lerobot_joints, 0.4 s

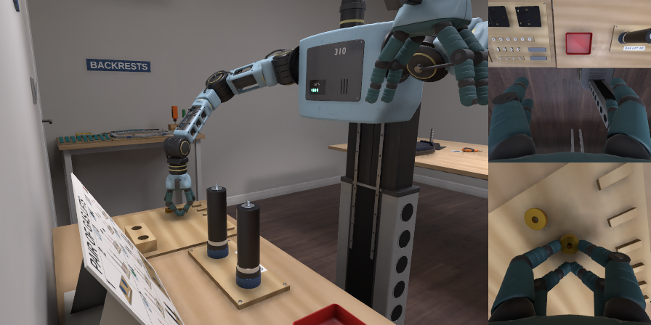R joints 69 66 -110 91 79 -51 -125, 411 -380 22, 0 0 -100, -91 42 0, 20, tips 19 -18 130, 19 18 130, -19 6 129, -19 -4 129. L joints -37 87 67 126 106 -115 127, 321 370 412, 0 0 -100, 0 -100 0, 112, tips 19 66 131, 19 -66 131, -19 -66 131, -19 66 131. Torso joints 775. Base. Camera 758 632 416, -50 -84 -21, -86 51 0
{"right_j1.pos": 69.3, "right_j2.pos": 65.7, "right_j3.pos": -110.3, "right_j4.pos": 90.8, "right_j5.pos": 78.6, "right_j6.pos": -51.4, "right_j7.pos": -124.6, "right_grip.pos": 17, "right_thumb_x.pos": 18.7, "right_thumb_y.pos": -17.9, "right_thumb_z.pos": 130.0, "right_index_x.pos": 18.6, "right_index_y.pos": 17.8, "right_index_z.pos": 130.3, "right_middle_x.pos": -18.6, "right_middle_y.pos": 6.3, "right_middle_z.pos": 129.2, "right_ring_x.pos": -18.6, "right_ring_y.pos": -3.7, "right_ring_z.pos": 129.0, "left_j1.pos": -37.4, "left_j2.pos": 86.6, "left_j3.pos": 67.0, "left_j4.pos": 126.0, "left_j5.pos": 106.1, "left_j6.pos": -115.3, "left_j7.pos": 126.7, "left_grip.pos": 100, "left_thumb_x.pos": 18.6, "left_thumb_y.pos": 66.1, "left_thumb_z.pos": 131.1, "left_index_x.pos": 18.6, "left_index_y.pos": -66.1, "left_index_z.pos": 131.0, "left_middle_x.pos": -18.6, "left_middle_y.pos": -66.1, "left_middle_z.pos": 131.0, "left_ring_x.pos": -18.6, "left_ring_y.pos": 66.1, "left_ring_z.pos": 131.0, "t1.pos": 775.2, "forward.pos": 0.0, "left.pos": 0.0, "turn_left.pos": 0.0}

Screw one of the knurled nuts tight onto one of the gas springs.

{"right_j1.pos": 70.0, "right_j2.pos": 66.6, "right_j3.pos": -110.0, "right_j4.pos": 91.9, "right_j5.pos": 78.6, "right_j6.pos": -52.5, "right_j7.pos": -124.6, "right_grip.pos": 4, "right_thumb_x.pos": 18.7, "right_thumb_y.pos": 1.4, "right_thumb_z.pos": 121.8, "right_index_x.pos": 18.6, "right_index_y.pos": -11.9, "right_index_z.pos": 114.9, "right_middle_x.pos": -18.6, "right_middle_y.pos": -19.4, "right_middle_z.pos": 113.2, "right_ring_x.pos": -18.6, "right_ring_y.pos": 21.1, "right_ring_z.pos": 112.2, "left_j1.pos": -37.4, "left_j2.pos": 86.6, "left_j3.pos": 67.0, "left_j4.pos": 125.9, "left_j5.pos": 106.1, "left_j6.pos": -115.3, "left_j7.pos": 126.7, "left_grip.pos": 100, "left_thumb_x.pos": 18.6, "left_thumb_y.pos": 66.1, "left_thumb_z.pos": 131.1, "left_index_x.pos": 18.6, "left_index_y.pos": -66.1, "left_index_z.pos": 131.0, "left_middle_x.pos": -18.6, "left_middle_y.pos": -66.1, "left_middle_z.pos": 131.0, "left_ring_x.pos": -18.6, "left_ring_y.pos": 66.1, "left_ring_z.pos": 131.0, "t1.pos": 775.2, "forward.pos": 0.0, "left.pos": 0.0, "turn_left.pos": 0.0}
